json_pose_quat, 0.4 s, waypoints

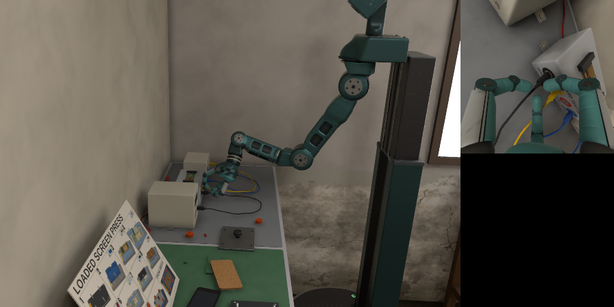R 606 -32 50, 60 1 -80, 40 -87 29, 22, tips 0 -18 136, 18 10 137, -16 9 137. Base. Camera 441 1624 791, 5 -94 -33, -100 -6 3
{"arm": {"position": [0.606, -0.032, 0.050], "rotation": [0.076, 0.917, 0.241, 0.307], "gripper": 0.022, "thumb": [0.000, -0.018, 0.136], "index": [0.018, 0.010, 0.137], "middle": [-0.016, 0.009, 0.137]}, "base": [0.000, 0.000, 0.000]}

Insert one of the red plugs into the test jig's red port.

{"arm": {"position": [0.590, -0.032, 0.073], "rotation": [0.076, 0.918, 0.241, 0.306], "gripper": 0.021, "index": [0.016, 0.009, 0.137], "middle": [-0.017, 0.010, 0.136]}}
